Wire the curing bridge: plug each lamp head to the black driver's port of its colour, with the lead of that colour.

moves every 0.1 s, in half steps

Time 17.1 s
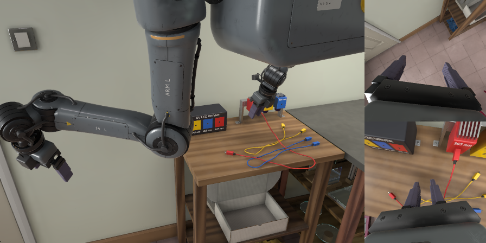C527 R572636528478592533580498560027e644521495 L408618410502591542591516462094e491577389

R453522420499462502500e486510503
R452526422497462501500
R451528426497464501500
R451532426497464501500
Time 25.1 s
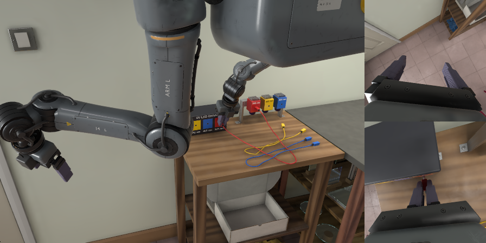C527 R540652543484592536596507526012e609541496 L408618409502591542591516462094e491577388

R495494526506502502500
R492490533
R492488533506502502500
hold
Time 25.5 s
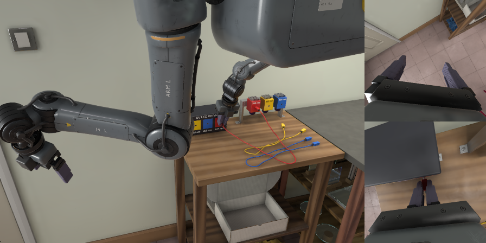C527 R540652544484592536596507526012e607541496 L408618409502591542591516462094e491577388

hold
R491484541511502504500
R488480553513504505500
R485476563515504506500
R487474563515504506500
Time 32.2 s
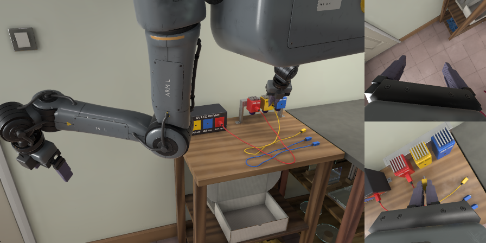C527 R595629547498586550600504497012e654520489 L408618410502591542591516462094e491577389

R403486461499490504500
R401498463501490503500
R398506464501490503500e448526523
R400514464499490504500e442526523
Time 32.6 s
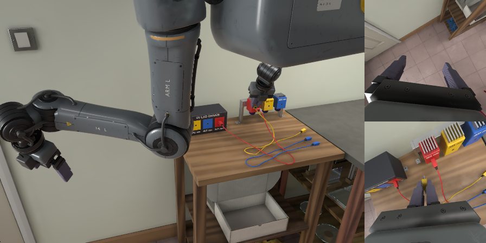C527 R573629539492586550600506505012e646525493 L408618409502591542591516462094e491577388

R401520467499490504500
R403524468499490502500
R403528468501490503500
R404532470500490504500
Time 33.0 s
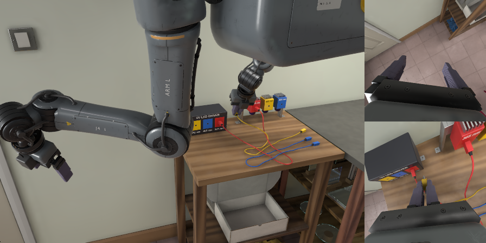C527 R552634532487586549599508512012e631533496 L408618410502591542591516462094e491576389

R406536471499488504500
R405538473499488504500
R404540477499490502500
R407542480499490502500
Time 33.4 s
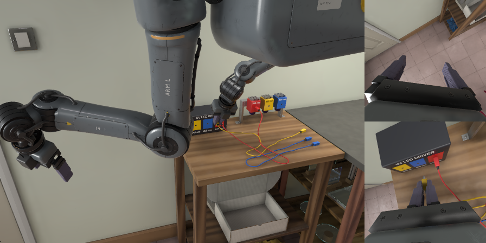C527 R531643526481586547597510521012e615541495 L408618410502591542591516462094e491576389

R417540488500490504500
R432534494500492504500
R452524501499494502500
R468518505
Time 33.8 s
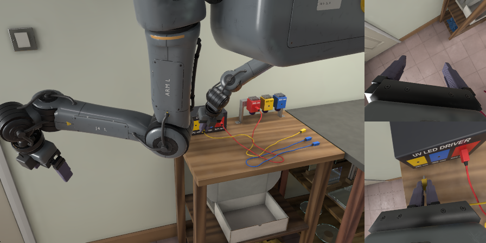C527 R517650525477586546596512526012e600546492 L408618409502591542591516462094e491576389

R480510507
R488506508
R495502509
R498500506500498500500
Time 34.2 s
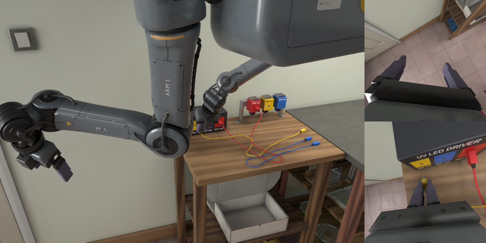C527 R515651527477586545596512526012e596547491 L408618410502591542591516462094e491576389

R499500502
hold
hold
R495500513
R490500526
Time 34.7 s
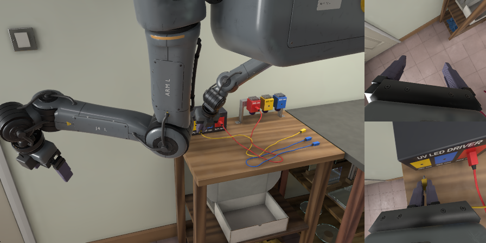C527 R515651528477586545596512527012e595547491 L408618409502591542591516462094e491576389

R489498528499502502500
R493500523
R496500518
R496500516
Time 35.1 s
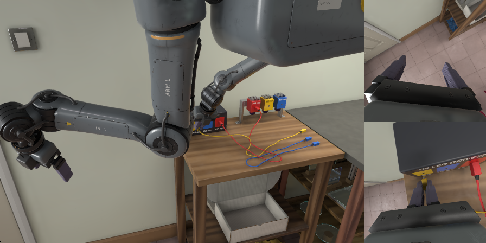C527 R513651533476586545596513526012e592547491 L408618409502591542591516462094e491576389

R496498516502500501500
R497496518504500501500
R496492526506502502500
R493490536508504501500
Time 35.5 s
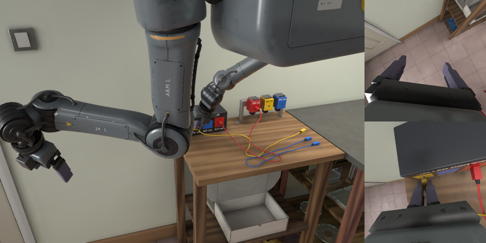C527 R512651535476586546596513526012e591546491 L408618409502591542591516462094e491576389

R493488536
hold
hold
R494484545509504504500
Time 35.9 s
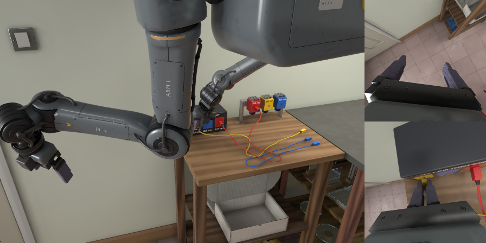C527 R512651536477586546596512526012e590546491 L408618408502591542591516462094e491576389

R491482557511504504500
R490478565513504505500
R490476567515506506500
R489474569517506506500
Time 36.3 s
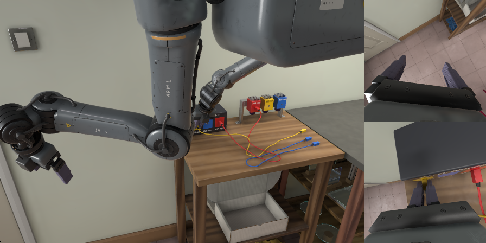C527 R512651537477586545596512526012e589546491 L408618407502591542591515462094e491576389

hold
R492482550511504504500
R496490528507502503500
R498496510504500501500
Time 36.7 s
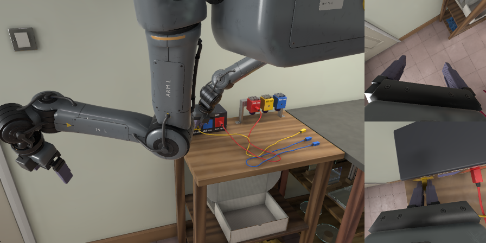C527 R512651537477586545596512526012e589546491 L408618408502591542591516462094e491576389

R500500496500500500500
R500502494
hold
R500502494498498499500
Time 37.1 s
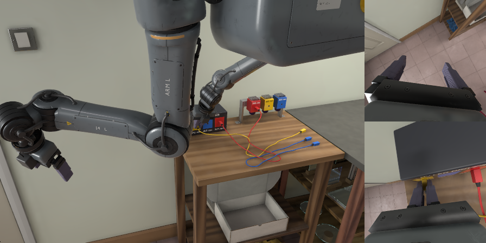C527 R512651537477586546596512526012e590547491 L408618410502591542591516462094e491576389

hold
hold
R500500496500500500515
R498500499
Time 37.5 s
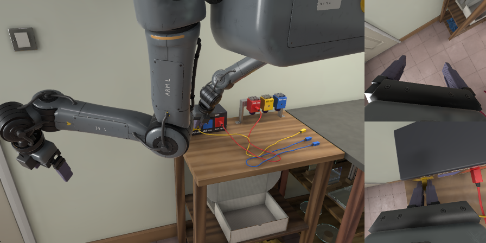C527 R512651537477586546596512526012e590547491 L408618410502591542591516462094e491576389

hold
hold
R500500500
hold
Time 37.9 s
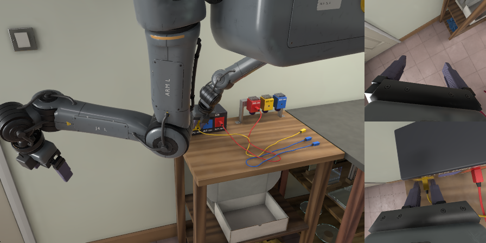C527 R512651537477586545596512526027e590546491 L408618409502591542591516462094e491576389

hold
hold
hold
R514484492500502500500
R534466483500504500500e551480524
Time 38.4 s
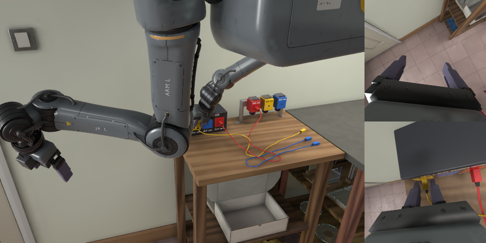C527 R513650536477586545596512526027e592546492 L408618409502591542591516462094e491576389

R563460485500512500500
R585462491499520497500
R598466494497526497500
R603470498497528497500
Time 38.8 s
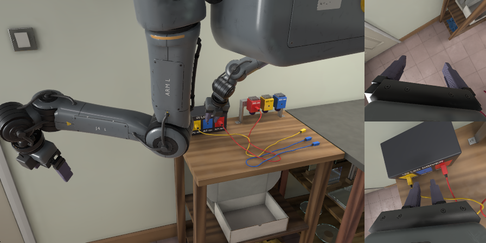C527 R530642534484587548599511513027e609542496 L408618410502591542591516462094e491576389

R606476502497528497500
R608482502497528497500
R609484505497528497500
R609486507497528497500
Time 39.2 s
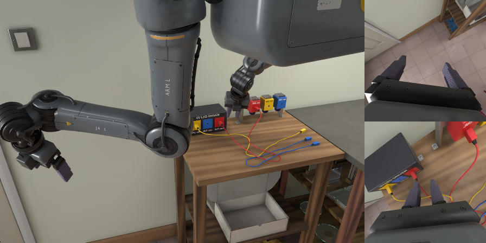C527 R554637534496588548599509491027e626539494 L408618410502591542591516462094e491576389

R610490509498528495500
R610492508497528497500
R609494507497528497500
R610498508497528497500
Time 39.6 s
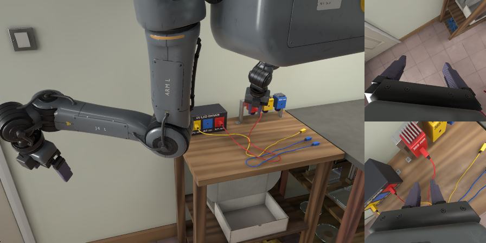C527 R578635536509589546595506470027e640535491 L408618410502591542591516462094e491576389

R608502509496528499500e545476487
R609506511496528499500e541476488
R609510511497528497500e537480486
R607514511497528497500
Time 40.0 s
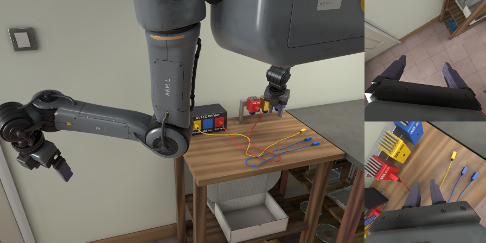C527 R602636538519589540587504450027e649530488 L408618410502591542591516462094e491576389

R605522510496528499500
R603530511496528499500
R594542512496528499500
R581552511496526499500
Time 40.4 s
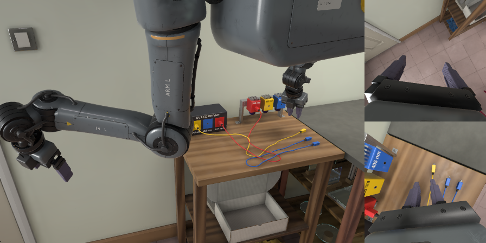C527 R625643541528590533574501433027e653530485 L408618410502591542591516462094e491577389

R557552509498520499500
R535544505498516499500
R518532503500510500500
R507524503500506500500
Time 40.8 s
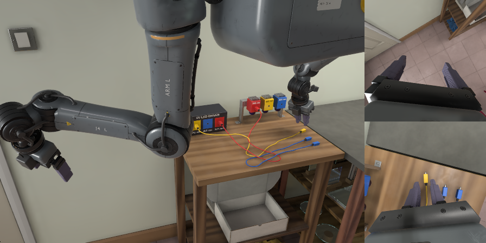C527 R633652542532591528565500424027e649535484 L408618410502591542591516462094e491577389

R504516501
R499508502
R502504501
hold
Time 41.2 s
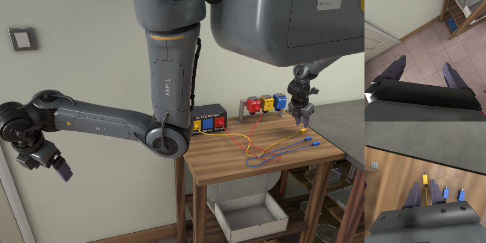C527 R634655543533591527564500423027e648536485 L408618410502591542591516462094e491577389

hold
hold
R500510504499508502500
R504522506499514502500
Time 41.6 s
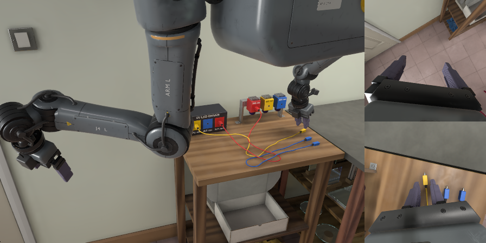C527 R635656543533591526561500421027e647537485 L408618410502591542591516462094e491577389

R508532507500514500500
R512534509500510500473
R510528508
R507518505
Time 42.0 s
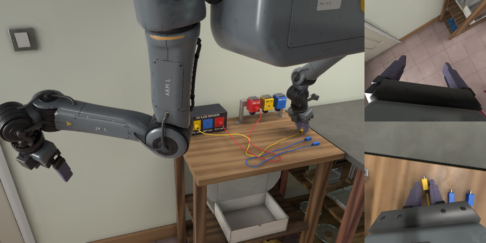C527 R636663545534591523556500417017e640542485 L408618410502591542591516462094e491577389

R504510501500500500500
hold
hold
R494482498500496500500
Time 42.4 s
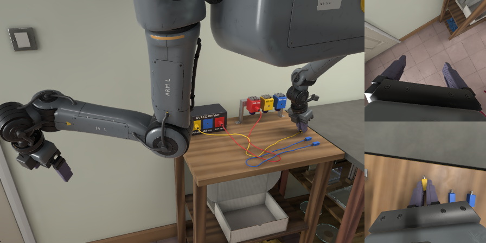C527 R636663545534591523556500417012e639543485 L408618410502591542591516462094e491576389

R487460495500490500500
R484450498498478499500
R480456497498468499500
R474462496499464497500
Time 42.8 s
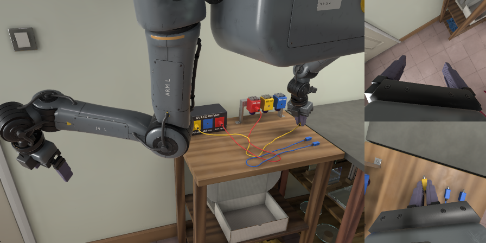C527 R632653544530591529571499429012e648536485 L408618410502591542591516462094e491577389

R474464496499464497500
R470464499498462499500
R470466499498462499500
R468468499499462497500
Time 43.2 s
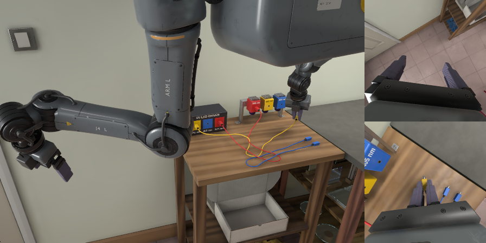C527 R626645543522591535588497452012e654529485 L408618410502591542591516462094e491577389

R464468499499462497500
R461470502499462497500e511474504
R463472503499462497500e509476505
R460476504500462500500
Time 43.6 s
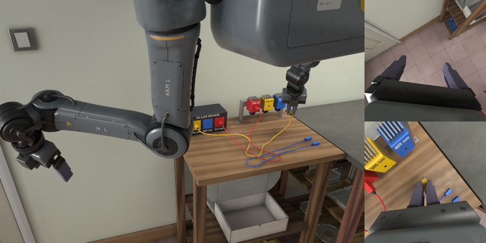C527 R617639544513591540598495480012e656524485 L408618410502591542591516462094e491577389

R459480506500462500500
R458484510499462497500
R456490515499464497500
R461500519501466498500
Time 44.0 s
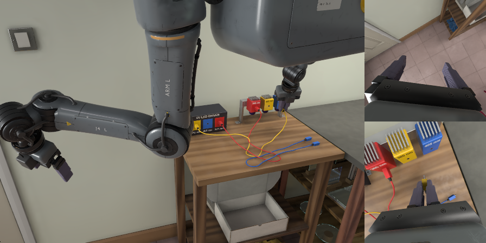C527 R608636546502591542599494508012e656522486 L408618410502591542591516462094e491577389

R471508521501468498500
R480510518500476500500
R488510515500484500500
R492510510500490500500
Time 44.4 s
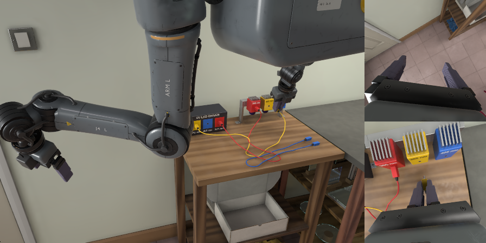C527 R604638550496591542597493524012e654524488 L408618410502591542591516462094e491577389

R497508507500494500500
R498506506
R499504504500498500500
hold
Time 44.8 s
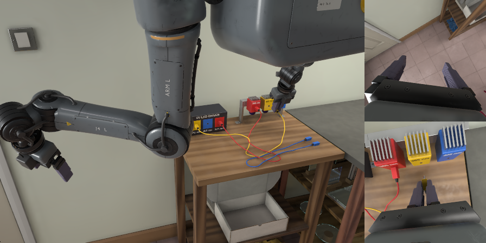C527 R604639551495591541596493527012e652525488 L408618410502591542591516462094e491577389

hold
hold
R495500513
R490500526501500498500
R489498530
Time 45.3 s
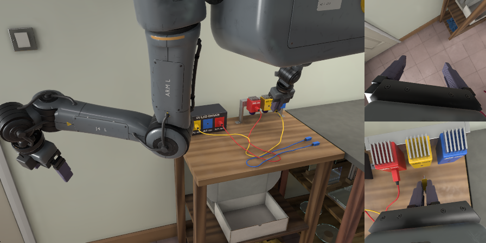C527 R603639554495591542596492527012e650525489 L408618409502591542591516462094e491577389

R493498525
R496500518
R496500516
R494498515502500501500
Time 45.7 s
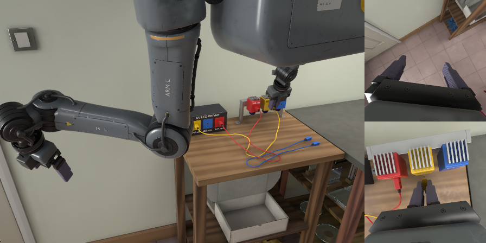C527 R601639558496591542596492527012e647526491 L408618410502591542591516462094e491577389

R496494518504500501500
R493492523506502502500
R490490533507502503500
R490488533
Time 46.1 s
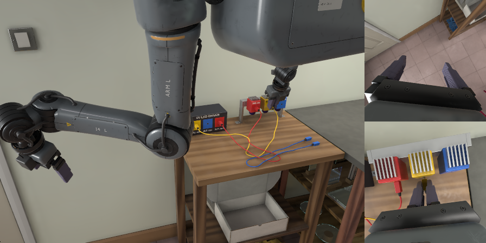C527 R601639560496590542596492526012e646527491 L408618409502591542591516462094e491577388

hold
hold
hold
R489484530509500504500
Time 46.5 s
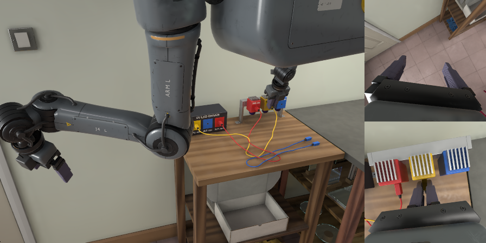C527 R600639561496590542596492527012e645527492 L408618409502591542591516462094e491577388

R486484537
R490488526506500502500
R495494513504502501500
R499498504501502503500
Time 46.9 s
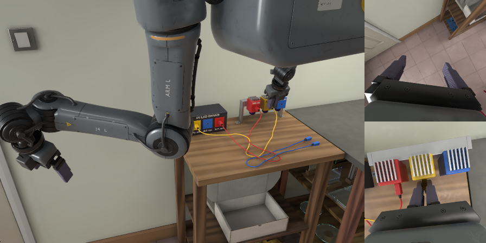C527 R600639561496591542596492527012e645527492 L408618409502591542591516462094e491577389

R501500498499500502500
R501500496
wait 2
R499500497500500500515
R498500499
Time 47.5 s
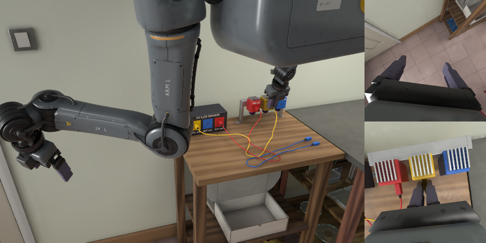C527 R601639561495591542596493527012e646527492 L408618410502591542591516462094e491577389

hold
R500500500
hold
hold
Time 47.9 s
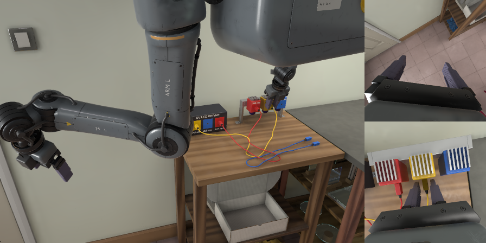C527 R600639561495591542596493527027e646527492 L408618410502591542591516462094e491577389

hold
hold
R506484483500504500500
R515470467500508500500
R524474460500518500500
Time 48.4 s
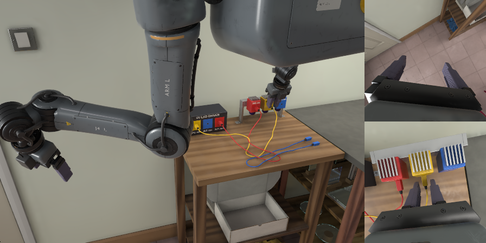C527 R602636558497591542597493524027e650525490 L408618410502591542591516462094e491577389

R524486460499530502500
R523494462499536502500
R527500463499536502500
R529504462499536502500e508496495
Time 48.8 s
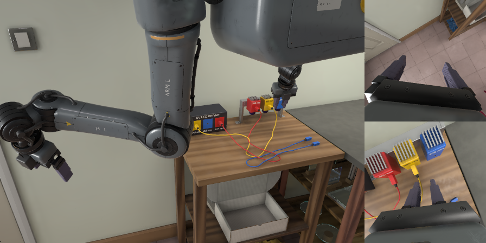C527 R607634549506591541600494499027e654523487 L408618410502591542591516462094e491577389

R529508462499536502500
R526510465499536502500
R529514464499538502500
R528516466499538502500
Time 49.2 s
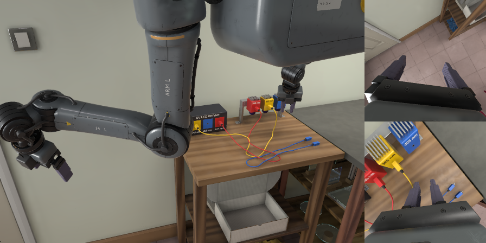C527 R614636541515591538596496471027e656524486 L408618410502591542591516462094e491577389

R528518466499536502500
R527520468501536503500
R529520468502536501500
R529522468500536500500
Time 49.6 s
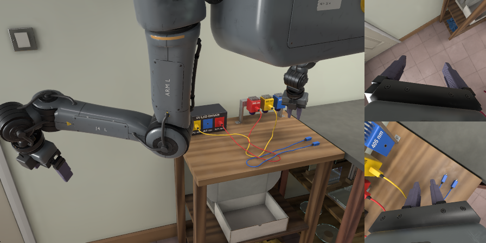C527 R620641534524591533584497446027e656527484 L408618410502591542591516462094e491577389

R527524469499536502500
R527528474501538503500
R527530474501538503500
R526530478502536501500
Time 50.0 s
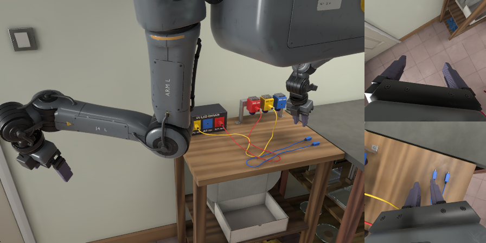C527 R626647527531592526566499425027e655531483 L408618410502591542591516462094e491577389

R524530481502534501500
R518526486500526500500
R514520492500520500500
R510516497500514500500
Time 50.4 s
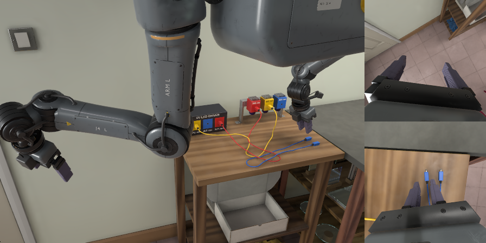C527 R630652524536591519548500412027e652535482 L408618409502591542591516462094e491577389

R507512498500508500500
R504510500500504500500
R504508501500502500500
hold
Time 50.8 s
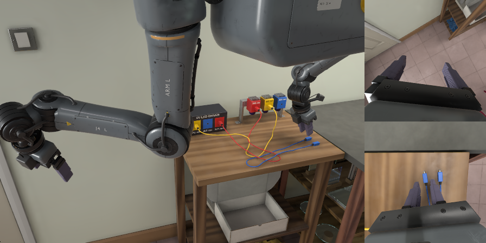C527 R632655524536591518544500410027e651536482 L408618410502591542591516462094e491577389

hold
hold
R507516505501504503500
R514530508501506503500
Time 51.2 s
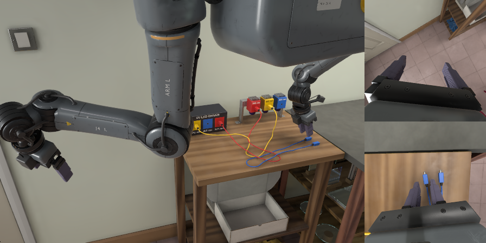C527 R633657525536592517543500410027e651537482 L408618410502591542591516462094e491577389

R517534506
R513532505500500500473
R509524504
R506516502
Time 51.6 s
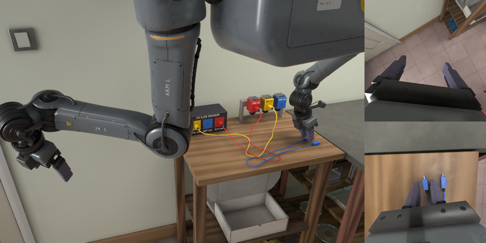C527 R635663526536592517542501409027e648540481 L408618409502591542591516462094e491577389

hold
hold
hold
R500500500
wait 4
